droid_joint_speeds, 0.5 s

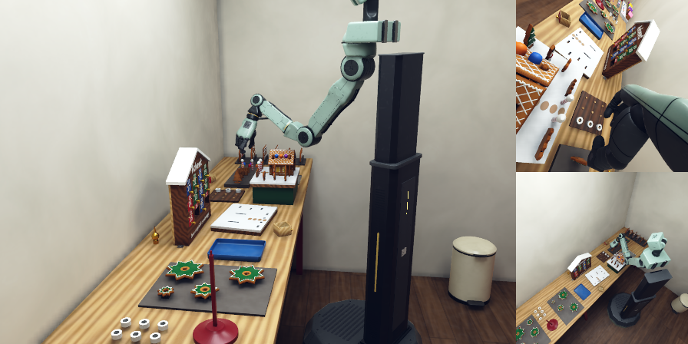R joints -2 32 90 30 -111 -93, 659 103 1073, 29 -13 -95, -21 96 -20, 26, tips 22 25 128, 22 87 130, 8 52 90, -13 48 80. Torso joints 788. Base. Camera -929 1739 1611, 65 -71 -28, -74 -67 -2

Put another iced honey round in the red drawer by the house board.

[0.40, 0.04, -0.12, 0.03, 0.03, -0.14, 0.77, 0.000, 0.000, 0.000, 0.000, 0.000, 0.000, 0.000, 0.000, 0.000, 0.000, 0.000, 0.000, 0.000, 0.000, 0.000, 0.000]
